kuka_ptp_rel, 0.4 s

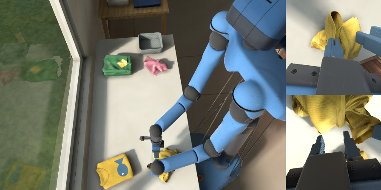R joints -40 22 64 10 -77 -137, 447 145 116, 0 21 -98, 8 97 21, 45. L joints 15 5 88 18 -97 -33, 456 245 130, 0 -32 -95, -34 -89 30, 2. Torso joints 837. Base. Camera 492 757 1676, 1 -56 -83, -100 5 -5

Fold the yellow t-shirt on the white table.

R: PTP_REL {A1 -0.74, A2 2.14, A3 -4.20, A4 -0.32, A5 1.44, A6 -2.83}
R: GRIP(44.5)
L: PTP_REL {A1 0.79, A2 0.13, A3 -0.16, A4 0.91, A5 -0.49, A6 -1.30}
L: GRIP(0.0)
